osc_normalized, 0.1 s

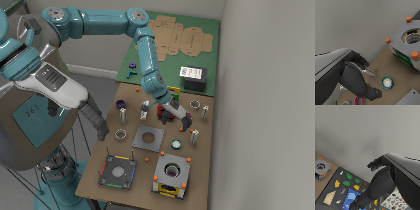R 413 -138 592, 0 0 -100, 100 0 0, 96, tips 15 -12 123, 21 106 124, 4 106 125. L 517 240 156, -1 0 -100, -100 -7 1, 70, tips 15 -4 125, 21 -89 126, 4 -90 125. Base. Camera 663 -356 997, -23 61 -76, 92 39 3

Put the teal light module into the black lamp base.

[0.000, 0.000, 0.000, 0.000, 0.000, 0.000, -1.00, 0.000, 0.000, 0.000, 0.000, 0.000, 0.000, 0.000, 0.000, 0.000, 0.030, 0.005, -0.154, -0.005, -0.003, 0.004, -0.46, 0.000, 0.000, 0.000, 0.000, 0.000, 0.000, 0.000, 0.000, 0.000, 0.000, 0.000, 0.000]
